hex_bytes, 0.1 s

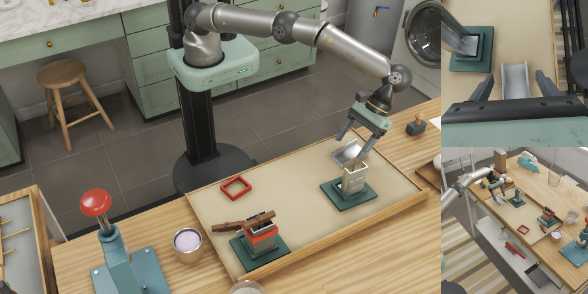R 322 839 880, -50 82 -28, -49 0 87, 80. Base. Camera 898, -4 68 73, 100 6 0

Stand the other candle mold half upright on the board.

7BF7FD85E80080080046F800800800
